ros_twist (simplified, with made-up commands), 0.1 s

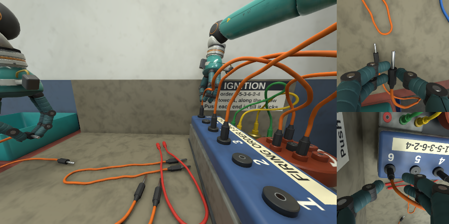R 614 -176 1025, -11 20 -97, -99 -6 10, 31, tips 0 -24 146, 12 23 147, -12 26 147. L 475 308 961, 2 -1 -100, -91 42 -2, 9, tips 0 13 145, 12 -12 146, -12 -14 146. Base. Head -4 13. Camera 201 -7 1072, 97 -7 -23, -7 -100 0

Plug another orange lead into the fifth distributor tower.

right_twist: {linear: {x: -0.024, y: -0.048, z: 0.178}, angular: {x: -0.34, y: -0.36, z: 0.69}}
right_gripper: {position: 0.028}
right_thumb: {thumb_x: 0.000, thumb_y: 0.000, thumb_z: 0.000}
right_index: {index_x: 0.000, index_y: 0.000, index_z: 0.000}
right_middle: {middle_x: 0.000, middle_y: -0.024, middle_z: 0.000}
left_twist: {linear: {x: 0.034, y: -0.161, z: 0.110}, angular: {x: -0.48, y: -0.51, z: -1.26}}
left_gripper: {position: 0.000}
left_thumb: {thumb_x: 0.000, thumb_y: 0.000, thumb_z: 0.000}
left_index: {index_x: 0.000, index_y: 0.000, index_z: 0.000}
left_middle: {middle_x: 0.000, middle_y: 0.000, middle_z: 0.000}
cmd_vel: {linear: {x: 0.000, y: 0.000}, angular: {z: 0.00}}
head: {pan: 0.00, tilt: 0.00}
